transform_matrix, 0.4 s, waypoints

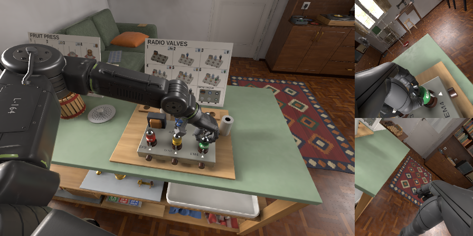R 348 -449 184, 0 0 -100, 100 0 0, 81, tips 13 -10 103, 18 89 104, 3 90 105, -11 90 102, -24 88 86. L 448 38 114, 0 0 -100, -39 92 0, 22, tips 12 -23 104, 18 -58 105, 3 -58 106, -10 -52 102, -23 -53 92. Base. Head 19 46. Camera 129 25 537, 66 23 -72, 32 -95 0
right matrix: 0.000 1.000 -0.003 0.348 1.000 0.000 0.001 -0.449 0.001 -0.003 -1.000 0.184; gripper: 0.081; thumb: 0.013 -0.010 0.103; index: 0.018 0.089 0.104; middle: 0.003 0.090 0.105; ring: -0.011 0.090 0.102; little: -0.024 0.088 0.086
left matrix: -0.923 -0.386 -0.002 0.448 -0.386 0.923 -0.001 0.038 0.002 0.000 -1.000 0.114; gripper: 0.022; thumb: 0.012 -0.023 0.104; index: 0.018 -0.058 0.105; middle: 0.003 -0.058 0.106; ring: -0.010 -0.052 0.102; little: -0.023 -0.053 0.092
base: 0.000 0.000 0.000
head: 0.331 0.802

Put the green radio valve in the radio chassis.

right matrix: 0.000 1.000 -0.002 0.347 1.000 0.000 0.001 -0.450 0.001 -0.002 -1.000 0.185
left matrix: -0.922 -0.386 -0.002 0.448 -0.386 0.922 0.000 0.038 0.002 0.000 -1.000 0.110; gripper: 0.025; thumb: 0.012 -0.022 0.104; index: 0.018 -0.059 0.105; middle: 0.003 -0.059 0.106; ring: -0.010 -0.054 0.102; little: -0.023 -0.055 0.092
base: 0.000 -0.001 0.000
